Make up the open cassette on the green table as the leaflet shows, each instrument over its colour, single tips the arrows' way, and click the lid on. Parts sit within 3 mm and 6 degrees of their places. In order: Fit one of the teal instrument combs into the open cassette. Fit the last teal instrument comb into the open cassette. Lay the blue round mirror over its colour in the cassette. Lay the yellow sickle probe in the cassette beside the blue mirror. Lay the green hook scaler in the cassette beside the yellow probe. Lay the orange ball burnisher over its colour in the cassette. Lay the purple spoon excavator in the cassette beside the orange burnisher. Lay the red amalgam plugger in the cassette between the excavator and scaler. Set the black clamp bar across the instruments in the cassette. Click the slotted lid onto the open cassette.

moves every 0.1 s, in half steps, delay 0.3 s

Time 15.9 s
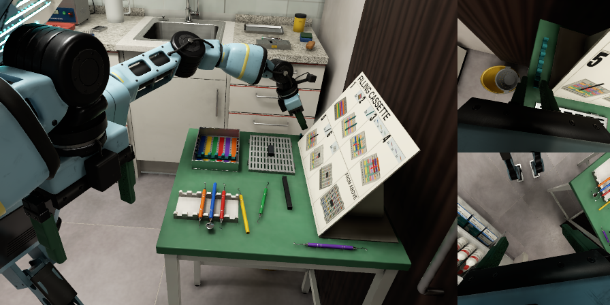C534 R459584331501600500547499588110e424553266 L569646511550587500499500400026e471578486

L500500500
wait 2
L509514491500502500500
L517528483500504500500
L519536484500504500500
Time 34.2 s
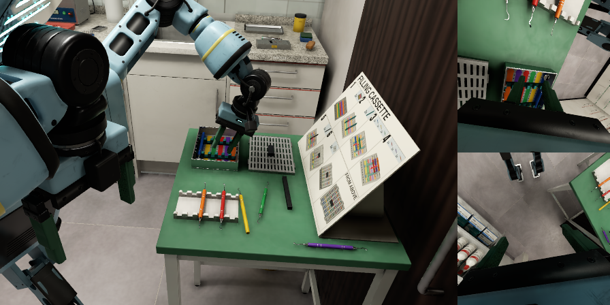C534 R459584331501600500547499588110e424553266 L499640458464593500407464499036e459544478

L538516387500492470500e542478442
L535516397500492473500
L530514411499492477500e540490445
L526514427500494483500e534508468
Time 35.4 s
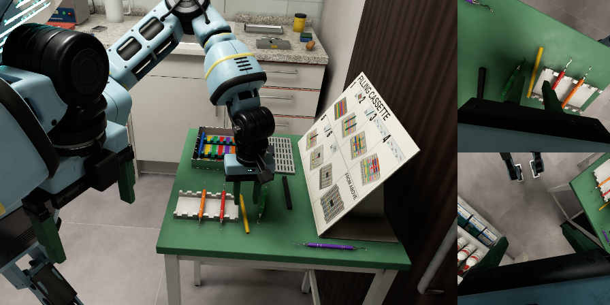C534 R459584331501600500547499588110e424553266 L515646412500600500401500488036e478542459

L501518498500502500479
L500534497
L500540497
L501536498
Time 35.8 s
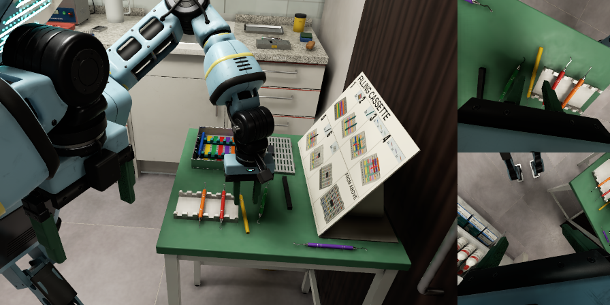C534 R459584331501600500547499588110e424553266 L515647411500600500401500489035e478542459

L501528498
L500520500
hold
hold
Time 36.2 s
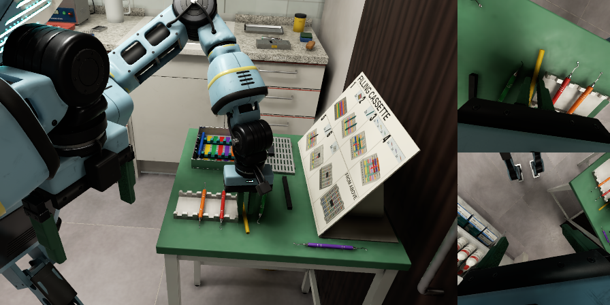C534 R459584331501600500547499588110e424553266 L515655411500600500401500489015e482545456

hold
L500502500500500500485
hold
hold
hold
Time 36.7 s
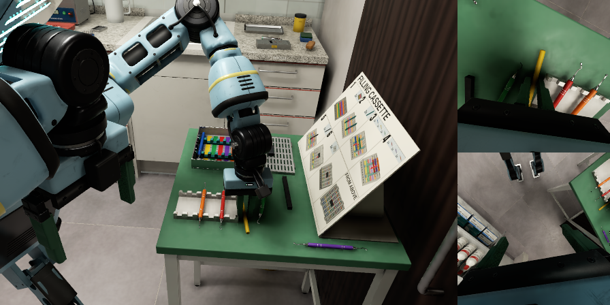C534 R459584331501600500547499588110e424553266 L515656411500600500401500489015e483546456

hold
hold
L500470500
L500440503500498500500
L494432515500484500500
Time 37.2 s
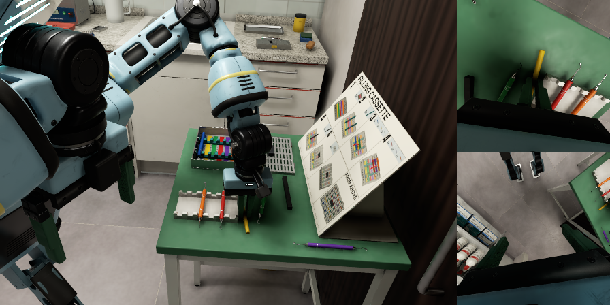C534 R459584331501600500547499588110e424553266 L515656411500600500401500489009e483546456

L486444532500466500500
L481464550500446500500e450468525
L478482563502430501500e452472525
L478492568502422501500e452490539
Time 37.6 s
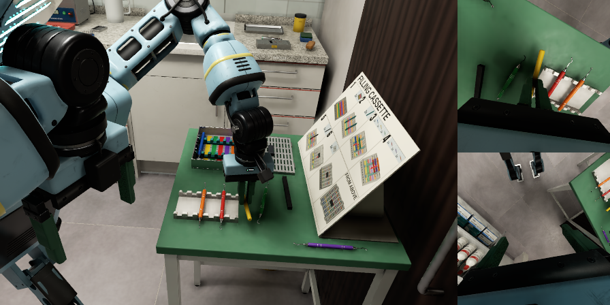C534 R459584331501600500547499588110e424553266 L514643414500600500403500477009e475541462

L475496571500422500500
L475496576500422500500e446486530
L473496577500422500500e446488530
L471500580500422500500e446488523
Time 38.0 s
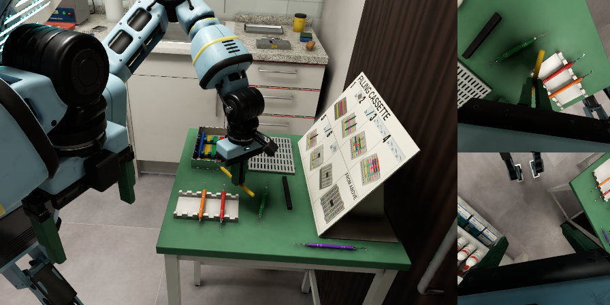C534 R459584331501600500547499588110e424553266 L509641428500600500429500430009e464537469

L470502585502422501500e444494526
L471504583502426501500e450494521
L473506577500430500500e454498519
L476506567500428500500e462498515
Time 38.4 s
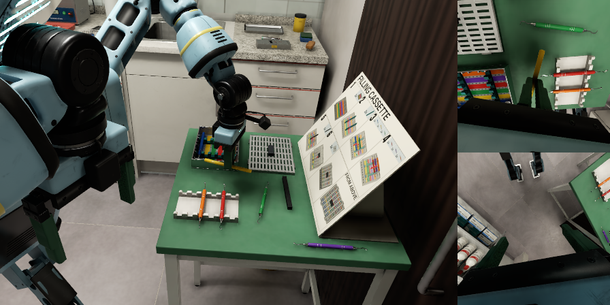C534 R459584331501600500547499588110e424553266 L503640445500600500479500402009e451535475

L480506557502424501500e474492501
L480506557502422501500e481488496
L480508557500422500500e476496505
L479508559500422500500e479496505
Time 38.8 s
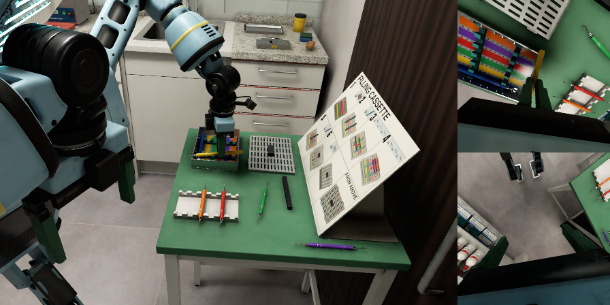C534 R459584331501600500547499588110e424553266 L497642460500600500533500406009e443534478

L478510561500422500500e489492495
L480508562500424500500e494490491
L480508562500426500500e498492493
L480508555502434501500e501494496
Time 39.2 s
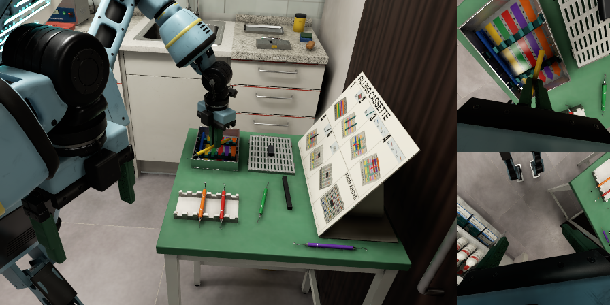C534 R459584331501600500547499588110e424553266 L493644473500600500580500440009e439533478

L484508545502446501500e502498497
L489506532500464500500e501500498
L493504520500478500500
L496502509500490500500
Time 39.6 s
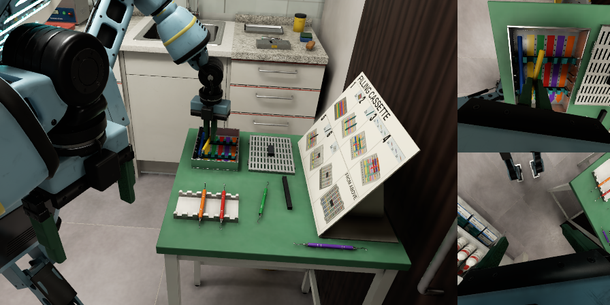C534 R459584331501600500547499588110e424553266 L489645485500600500599500485009e439532477

hold
hold
hold
hold
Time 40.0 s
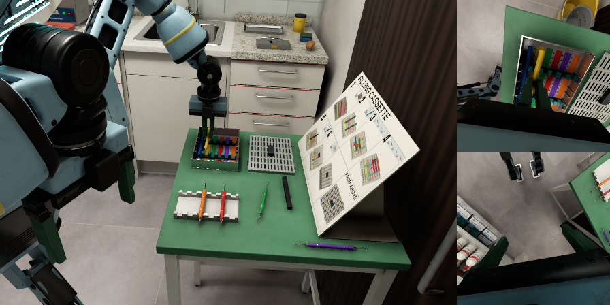C534 R459584331501600500547499588110e424553266 L487646488500600500600500495009e439532477

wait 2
L500514500
L500526500
L500528500
L502522501
L500518500
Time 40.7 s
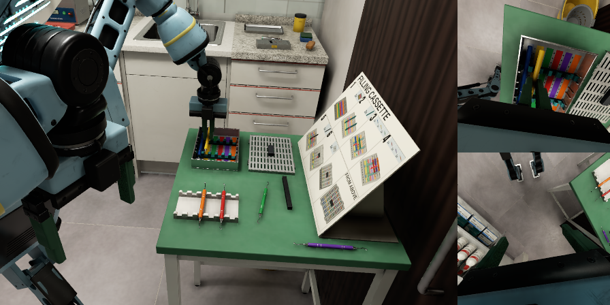C534 R459584331501600500547499588110e424553266 L487649487500600500600500495009e441533477

L500514500
L500510500
hold
hold
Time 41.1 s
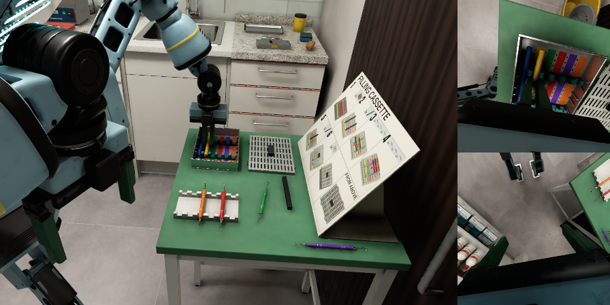C534 R459584331501600500547499588110e424553266 L488653487500600500600500495009e443535478

L500502500500500500510
L500502500500500500504
hold
hold
hold
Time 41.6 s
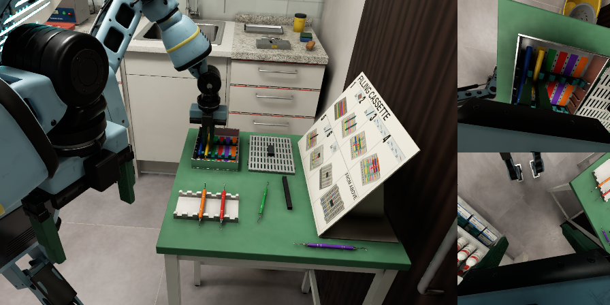C534 R459584331501600500547499588110e424553266 L488653487500600500600500495016e444535478

L500500500
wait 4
L500492500
L500482500
L497460500
L501446496500500500523
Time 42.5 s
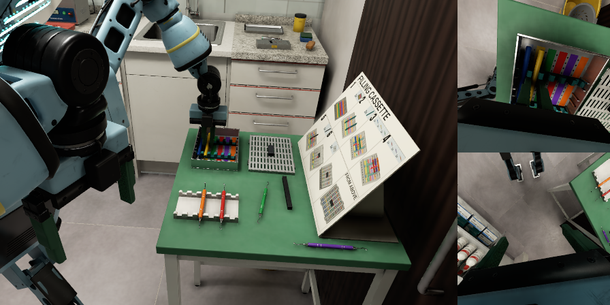C534 R459584331501600500547499588110e424553266 L487653487500600500600500495013e443535478

L520450470500502500500
L539466439499504502500e514484478
L553482417499506502500e528496486
L558490406500506500500e530512502
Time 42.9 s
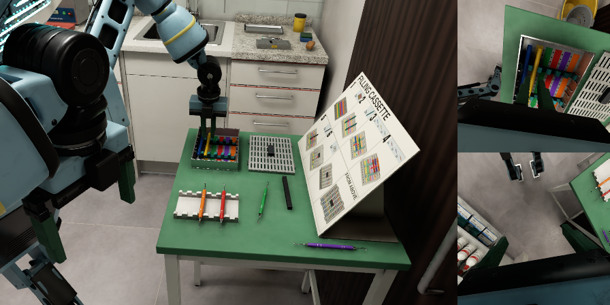C534 R459584331501600500547499588110e424553266 L489643485500600500600500494031e439530475

L560496405500506500500e534528518
L561500406500506500500e547532514
L561504406500506500500e564526494
L562508404498506499500
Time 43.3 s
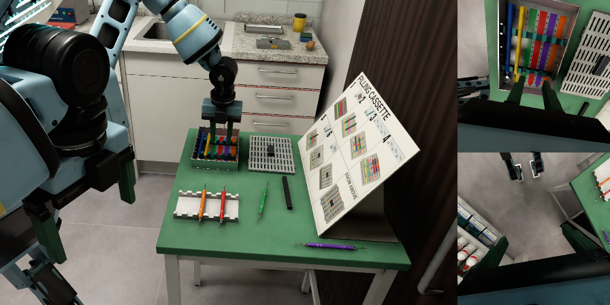C534 R459584331501600500547499588110e424553266 L501640466499600500599501490036e446532474

L560510405498506499500
L560512408498506499500
L555514414498506499500
L549514422498506499500
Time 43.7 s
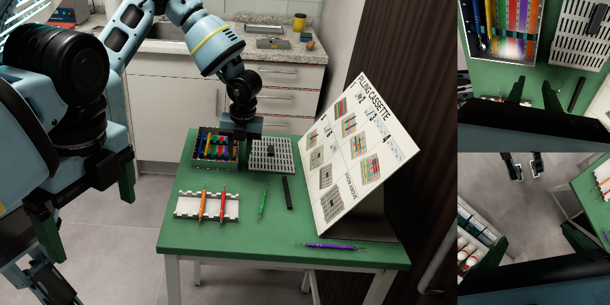C534 R459584331501600500547499588110e424553266 L514642446499600500599501486036e461537471

L540510435498506499500
L531508451
L522506467501504498500
L514504478
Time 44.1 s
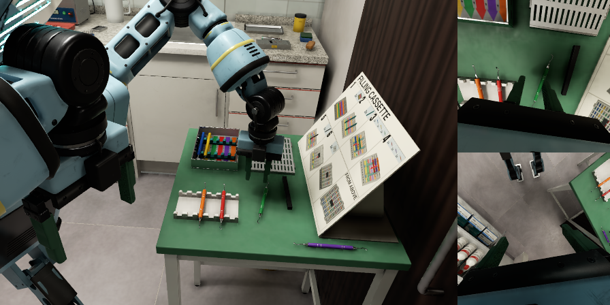C534 R459584331501600500547499588110e424553266 L525645430499600500598501482036e474540462

L507502488
hold
hold
hold
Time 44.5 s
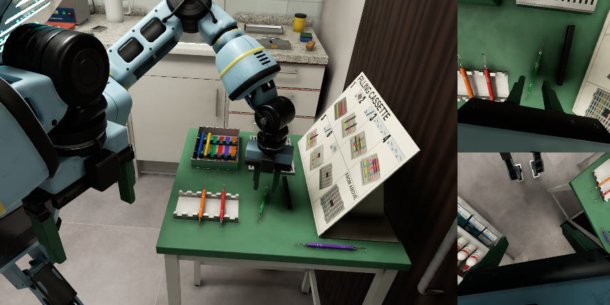C534 R459584331501600500547499588110e424553266 L528646424500600501598500480036e479541457

hold
L500518503500502500482
L500536503500506500500
L499542502
L500536500
L500528500
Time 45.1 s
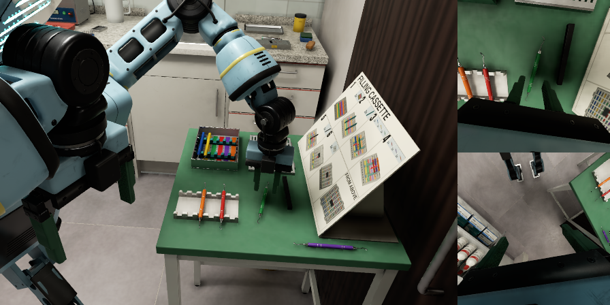C534 R459584331501600500547499588110e424553266 L528648425500600501598500479026e480543457

L500520500
L500510500
hold
hold
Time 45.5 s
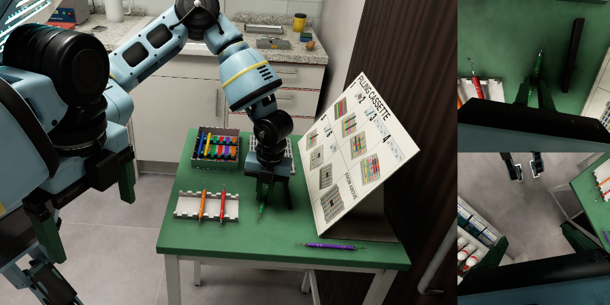C534 R459584331501600500547499588110e424553266 L528655425500600501597500477018e483546455

L500500500500500500482
hold
hold
hold
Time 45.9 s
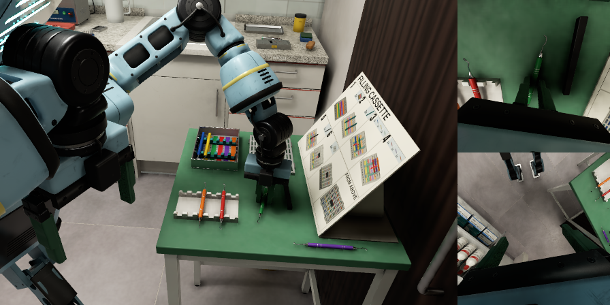C534 R459584331501600500547499588110e424553266 L528656425500600500597500477018e483546455

hold
hold
L499470502
L496440505
L485428524500498500500
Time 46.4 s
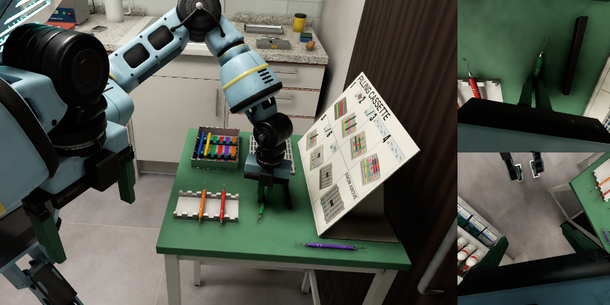C534 R459584331501600500547499588110e424553266 L528656425500600500597500477009e483546455

L469438549499496502500
L453460577499494502500
L441482598500492500500
L435496606502490501500
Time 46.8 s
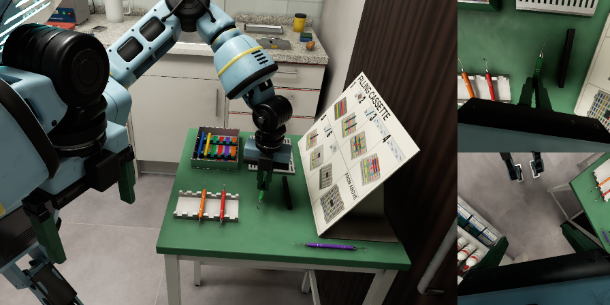C534 R459584331501600500547499588110e424553266 L525643430500600500598500479009e473539462

L435504606502492501500
L437510607502492501500
L437514607502490501500
L439516601502490501500
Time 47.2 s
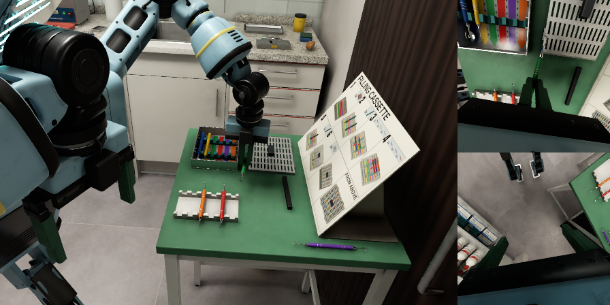C534 R459584331501600500547499588110e424553266 L512641451500600499599500485009e456536474

L444516590500490500500
L453514577500492500500
L464512560502494501500
L475508541502496501500
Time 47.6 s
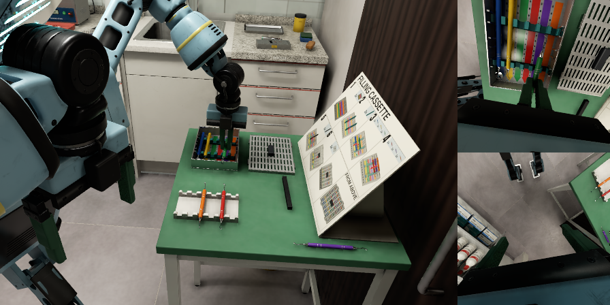C534 R459584331501600500547499588110e424553266 L499644472500600499600500492009e443536479

L484506528
L492502514
hold
L500500500
